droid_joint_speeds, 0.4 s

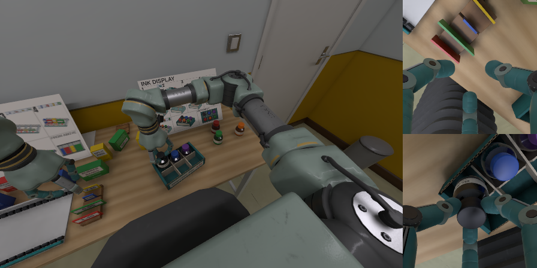R joints 90 16 -91 105 -125 108 24, 442 -9 956, 0 0 -100, -87 -50 0, 25, tips 0 -19 146, 19 11 146, -18 11 146. L joints 107 55 -101 125 -114 105 20, 402 255 1009, 0 0 -100, 96 -26 0, 39, tips 0 28 146, 24 -14 147, -24 -14 147. Torso joints 374. Base. Head -25 47. Camera 99 -32 1408, 62 -29 -73, -42 -91 0

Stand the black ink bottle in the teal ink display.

[-0.14, 0.00, -0.08, -0.01, -0.11, -0.11, 0.05, 0.92, 0.000, 0.000, 0.000, 0.000, 0.000, 0.000, 0.000, 0.000, 0.000, 0.00, 0.00, 0.00, 0.00, 0.00, 0.00, 0.00, 0.72, 0.000, 0.000, 0.000, 0.000, 0.000, 0.000, 0.000, 0.000, 0.000, 0.000, 0.000, 0.000, 0.000, 0.00, 0.00]
